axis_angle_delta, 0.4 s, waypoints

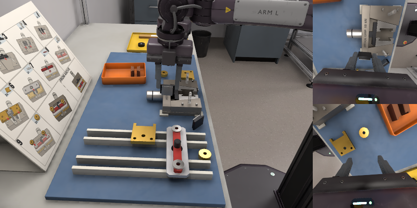R 469 -201 78, 1 1 -100, 93 -36 0, 70. L 483 65 103, 1 0 -100, -100 5 -1, 39. Base. Camera 490 641 450, 3 -81 -59, -100 -5 2

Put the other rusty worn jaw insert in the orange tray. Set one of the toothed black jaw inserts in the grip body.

right position: -5.0 -3.3 -0.5; rotation: 0.00 -0.01 1.00 21.6
left position: -6.0 -6.5 -1.0; rotation: 0.01 0.04 1.00 3.3; gripper: 3.0
base: 0.0 0.0 0.0
